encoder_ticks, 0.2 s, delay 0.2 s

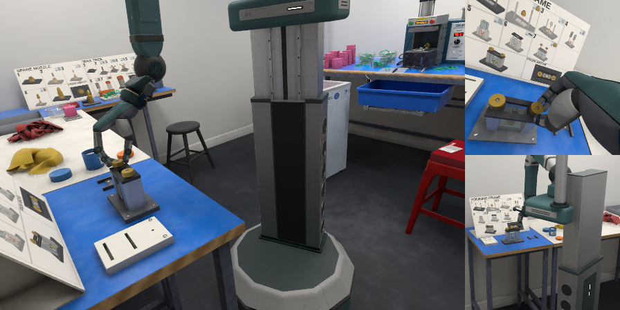R joints 27 65 110 -36 25, 541 -219 907, 22 17 -96, 68 -73 2, 16, tips 8 30 123, 17 66 126, 3 57 123. Torso joints 858. Base. Camera 970 345 1164, -80 -46 -39, -46 88 -10
2360,2790,3296,1637,2333,16,8,30,123,17,66,126,3,57,123,858,0,0,2048

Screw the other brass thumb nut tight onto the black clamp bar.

2359,2789,3295,1637,2330,35,15,22,124,20,70,125,4,72,125,858,0,0,2048
